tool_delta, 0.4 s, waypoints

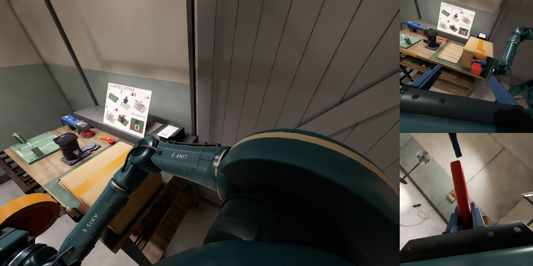R -506 357 79, -97 -24 7, 24 -86 45, 22. L -591 256 -51, 27 42 86, 95 2 -31, 110. Base. Head -53 35. Camera 608, 0 58 82, 100 0 0

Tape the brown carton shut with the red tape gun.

R527556515485500527478 L500501500 B500500500 E500500
